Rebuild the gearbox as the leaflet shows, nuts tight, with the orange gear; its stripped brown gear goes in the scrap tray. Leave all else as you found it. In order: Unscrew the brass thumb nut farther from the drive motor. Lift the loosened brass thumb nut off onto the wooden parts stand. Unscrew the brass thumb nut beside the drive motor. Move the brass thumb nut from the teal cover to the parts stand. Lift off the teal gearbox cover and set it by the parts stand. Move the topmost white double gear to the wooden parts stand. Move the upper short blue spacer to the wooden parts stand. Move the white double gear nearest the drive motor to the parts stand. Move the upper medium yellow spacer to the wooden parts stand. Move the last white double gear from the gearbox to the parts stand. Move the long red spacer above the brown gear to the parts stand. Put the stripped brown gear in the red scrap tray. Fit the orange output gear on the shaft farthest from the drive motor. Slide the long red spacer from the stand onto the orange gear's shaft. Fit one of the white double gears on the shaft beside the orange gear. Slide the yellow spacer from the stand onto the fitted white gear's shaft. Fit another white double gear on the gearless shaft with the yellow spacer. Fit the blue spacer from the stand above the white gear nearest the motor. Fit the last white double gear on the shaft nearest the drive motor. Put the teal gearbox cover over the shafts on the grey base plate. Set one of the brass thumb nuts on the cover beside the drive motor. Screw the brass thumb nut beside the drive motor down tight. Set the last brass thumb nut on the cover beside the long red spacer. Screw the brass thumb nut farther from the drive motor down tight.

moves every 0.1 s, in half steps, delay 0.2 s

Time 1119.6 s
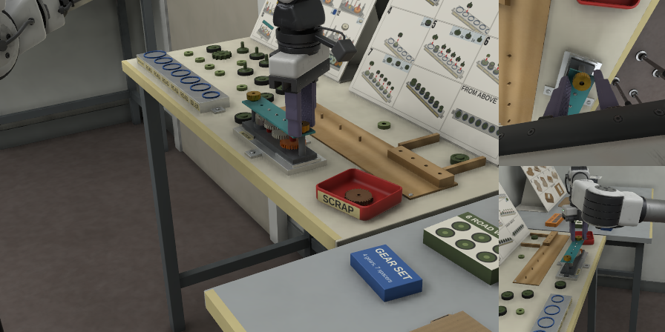C526 R513612512500600501458500409034e447553573

R500500500500388500500
R500500500500388500500e496490501
R500500502500390500500
R500500500500390500500
R500500500500390500500
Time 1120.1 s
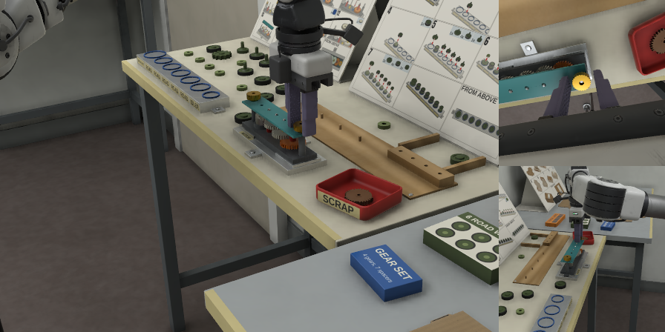C526 R513612512500600500555500416034e447548573

R499500498500390502500
R500500500500388500500
R500500500500388500500
R500500500500398500480
R500500500500434500500
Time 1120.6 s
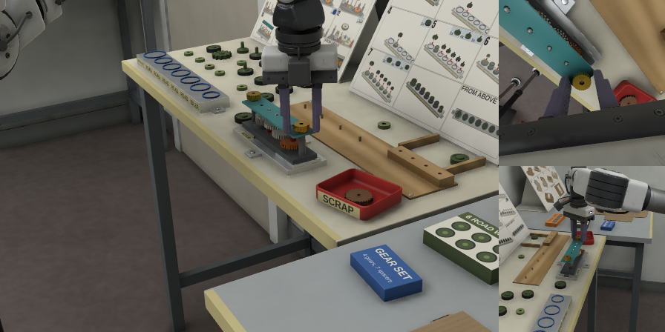C526 R513612512500600500600500503034e446542571

R500500500500474500500
R500500500500494500500
R500500500500506500500
R500500500500544500500
R500500500500586500500
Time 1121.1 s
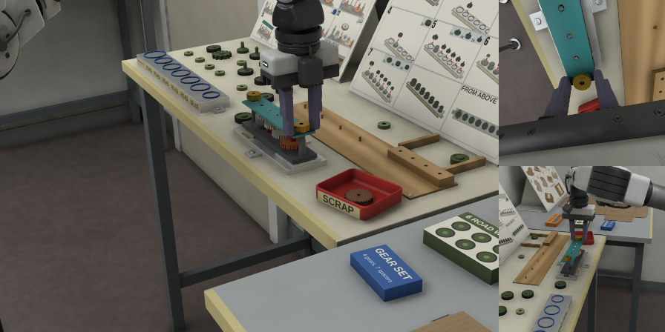C526 R513612512500600500591500541034e445539570

R500500500500606500500e502532511
R500500500500610500500
R500500500500612500500
R500500500498612500500
R500500500498612500500
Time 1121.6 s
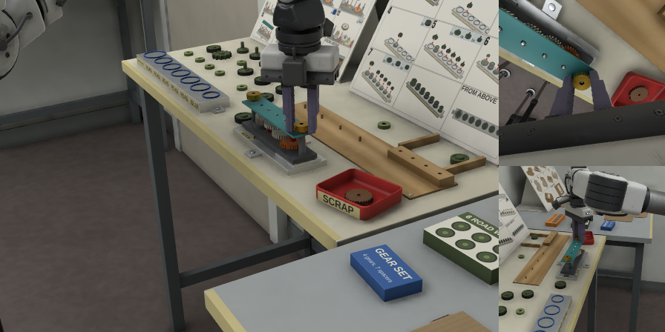C526 R513612512499600500588501452024e446545572

R500500500499612498500
R500500500499612498500
R500500500498612500500
R502500500498610500500
R500500500499610498500
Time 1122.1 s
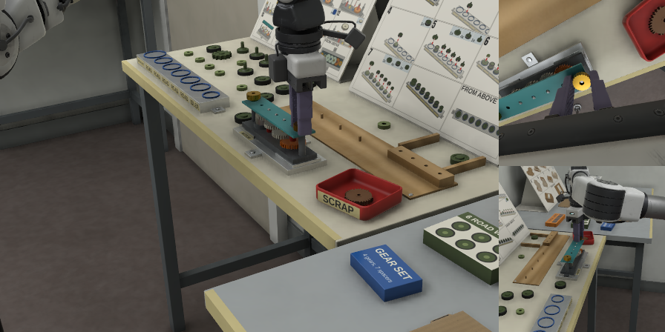C526 R513612513499600500515501401024e447549573

R500500500499612498500
R500500500500612500500e504522501
R500500500500612500500
R500500500500612500500
R500500500500612500500
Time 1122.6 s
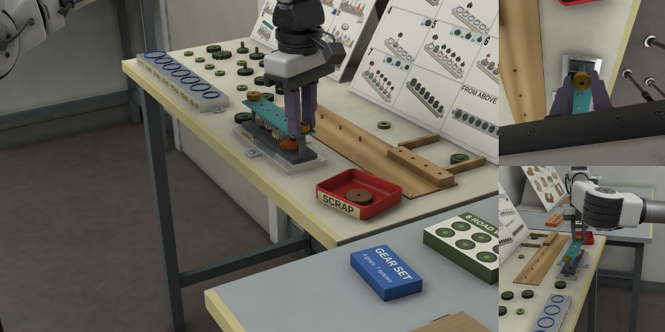C526 R513612513500600501424500435024e447554574

R500500500500610500500
R500500500500610500500
R500500500500612500500
R500500500500612500500
R500500498500612500500
